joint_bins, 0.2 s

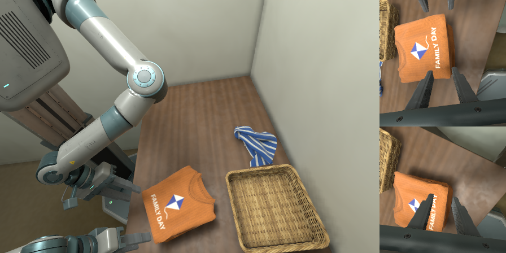R joints 12 40 -28 115 -133 78 80, 522 -238 155, 28 32 -91, -61 -67 -42, 43. L joints 64 -12 -114 100 44 -101 79, 409 -131 157, 44 18 -88, -57 -70 -43, 43. Torso joints 930. Base. Camera 746 -175 764, -35 51 -79, 90 42 -12

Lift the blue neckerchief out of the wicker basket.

136 121 125 126 123 138 138 85 132 137 133 130 129 132 127 86 128 128 128 128
